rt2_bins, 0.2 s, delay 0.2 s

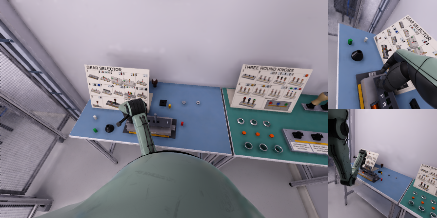R 505 270 942, 0 0 -100, 70 72 0, 12, tips 22 35 148, 21 79 150, 8 53 90, -14 49 80. Base. Camera 100 11 1647, 58 6 -81, 11 -99 0

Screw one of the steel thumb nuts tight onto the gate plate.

0 129 128 135 128 128 128 223 128 128 128 128 128 128 128 128 128 128 128 128 128 128 128
